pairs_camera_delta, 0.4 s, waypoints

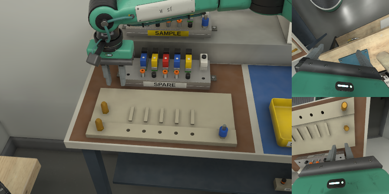R -82 -46 833, 5 70 71, -99 -4 11, 28. L -223 201 401, 5 70 72, -66 56 -50, 110. Base. Camera 636, -5 -69 -72

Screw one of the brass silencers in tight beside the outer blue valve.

R: position x=-35 y=+41 z=-18 rotation rx=+0.0 ry=-0.2 rz=+0.0 | L: position x=+0 y=+1 z=+0 rotation rx=+0.0 ry=-0.1 rz=+0.1 | base forward=+0 left=+0 turn_left=+0.0
